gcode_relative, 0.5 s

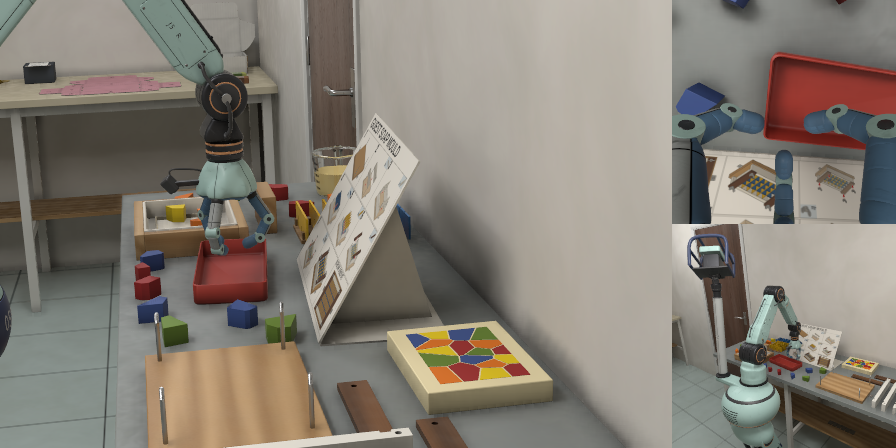R 448 27 86, 0 1 -100, 51 86 1, 41, tips 0 -28 133, 25 14 133, -24 14 133. Base. Camera 241 -1685 586, 21 94 -26, 97 -23 -3

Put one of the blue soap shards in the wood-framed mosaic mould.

G91 G1 X-3.0 Y-106.3 Z-19.2 A-0.1 B0.0 C11.6 S41.2
